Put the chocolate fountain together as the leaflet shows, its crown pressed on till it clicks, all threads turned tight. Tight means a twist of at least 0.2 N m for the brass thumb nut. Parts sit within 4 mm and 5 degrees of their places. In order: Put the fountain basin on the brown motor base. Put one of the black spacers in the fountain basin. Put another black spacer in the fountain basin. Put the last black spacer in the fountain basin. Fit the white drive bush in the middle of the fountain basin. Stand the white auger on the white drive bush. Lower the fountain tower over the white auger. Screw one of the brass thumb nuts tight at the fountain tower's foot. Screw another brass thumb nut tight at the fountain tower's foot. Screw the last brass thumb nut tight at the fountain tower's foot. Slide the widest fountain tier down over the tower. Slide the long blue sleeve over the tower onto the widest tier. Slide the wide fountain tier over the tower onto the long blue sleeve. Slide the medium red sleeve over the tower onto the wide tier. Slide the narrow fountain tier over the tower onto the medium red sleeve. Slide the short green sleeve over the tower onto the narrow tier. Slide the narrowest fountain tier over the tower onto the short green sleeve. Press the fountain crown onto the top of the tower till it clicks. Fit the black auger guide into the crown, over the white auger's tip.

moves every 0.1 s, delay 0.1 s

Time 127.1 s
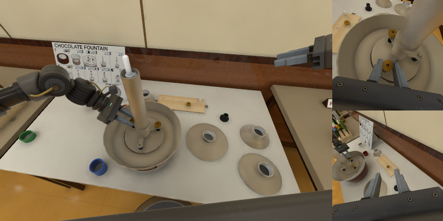C552 R590566353434558548559500581033e657546263 L467624332572569488484500401026e371570298

L500500499500505500500
L500500499500505500500
L500500499500506501500
L500500499500508501500
L500500499500511500500
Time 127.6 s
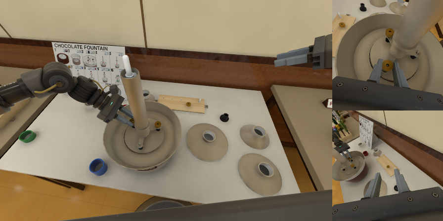C552 R590565353434558548559500581033e657546263 L467624332571569483476500403026e373568300

L500500499500513500500
L500500499500514500500
L500500499500514500500
L500500499500513500500
L500500499501509500500
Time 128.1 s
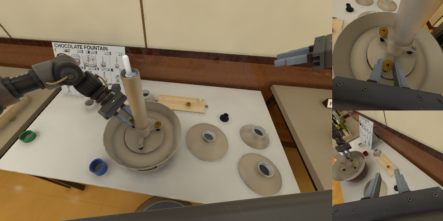C552 R590566353434558548559500581033e657546263 L467624332566569469458500409026e380565306

L500500500500497500500
hold
hold
hold
hold
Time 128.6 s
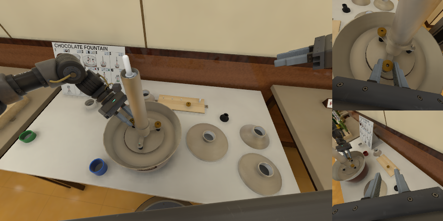C552 R590566353434558548559500581033e657546263 L467624332565569468456500410025e381564307

L500500500500498500510
L499500500500498500508
hold
hold
L500499500
L500499501500500500500
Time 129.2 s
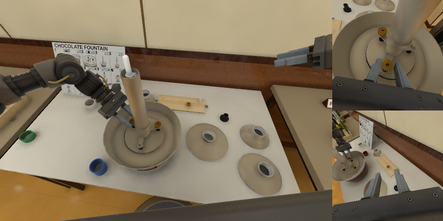C552 R590565353434558548559500581033e657546263 L466624332566569469457500410033e380564306

hold
hold
hold
R493509504500499499506 L495490502
R486520508499498499500 L489479504
R476533514499497498500 L479464508500498499500
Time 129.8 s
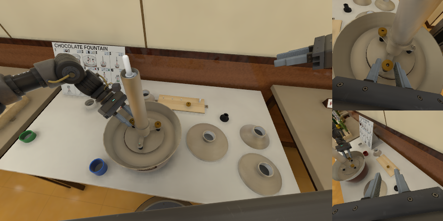C552 R589566353434558548559500581033e657546264 L466623332565569468457500410033e380564306

R470542518499497498500 L471457509500494499500
R464548521498496497500 L462454507500488499500
R461550522498495497500 L455455503500482498500
R460551523498495497500 L450458500500477497500
R460552523499495497500e476499548 L447459499501474496500
